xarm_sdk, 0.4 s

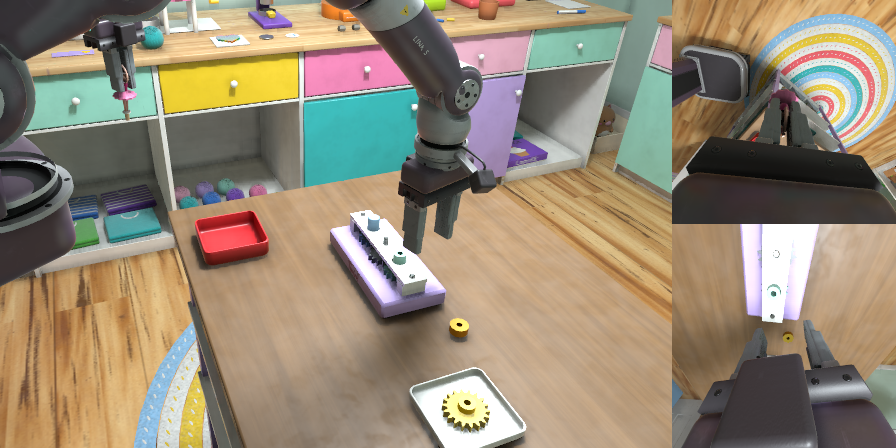R 527 -386 126, 0 0 -100, 97 -24 0, 54. L 493 262 212, 0 0 -100, 100 0 0, 14. Base. Camera -119 -693 594, 68 50 -54, 61 -80 3
right.set_servo_cartesian([527.1, -386.1, 126.0, -179.9, 0.0, 76.1])
right.set_gripper_position(490)
left.set_servo_cartesian([492.9, 261.8, 212.0, 179.8, 0.2, 89.8])
left.set_gripper_position(131)
base.move(0.0, 0.0, 0.0)

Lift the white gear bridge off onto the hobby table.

right.set_servo_cartesian([552.2, -310.6, 118.6, -179.5, 0.1, 61.1])
left.set_servo_cartesian([492.9, 261.5, 212.2, 179.8, 0.2, 89.8])
left.set_gripper_position(78)
